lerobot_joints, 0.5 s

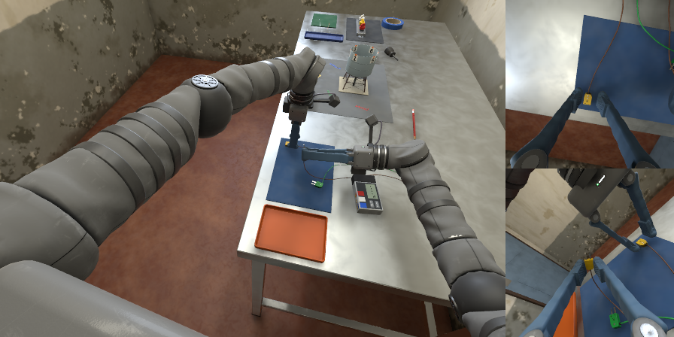R joints 45 9 -33 53 -101 90 -79, 614 57 894, -8 97 -21, 83 -6 -56, 14. L joints 81 3 -99 28 -114 90 -84, 720 114 836, 5 0 -100, -99 -12 -5, 28. Camera 93 27 1423, 61 22 -76, 34 -94 0
{"right_j1.pos": 44.6, "right_j2.pos": 9.1, "right_j3.pos": -32.9, "right_j4.pos": 52.8, "right_j5.pos": -100.5, "right_j6.pos": 89.9, "right_j7.pos": -78.7, "right_grip.pos": 11, "left_j1.pos": 81.0, "left_j2.pos": 2.7, "left_j3.pos": -98.8, "left_j4.pos": 28.3, "left_j5.pos": -114.1, "left_j6.pos": 89.8, "left_j7.pos": -83.6, "left_grip.pos": 23}

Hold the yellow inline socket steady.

{"right_j1.pos": 44.6, "right_j2.pos": 9.1, "right_j3.pos": -32.9, "right_j4.pos": 52.8, "right_j5.pos": -100.5, "right_j6.pos": 89.9, "right_j7.pos": -78.7, "right_grip.pos": 0, "left_j1.pos": 79.1, "left_j2.pos": 1.2, "left_j3.pos": -97.4, "left_j4.pos": 23.1, "left_j5.pos": -112.7, "left_j6.pos": 88.0, "left_j7.pos": -86.2, "left_grip.pos": 23}
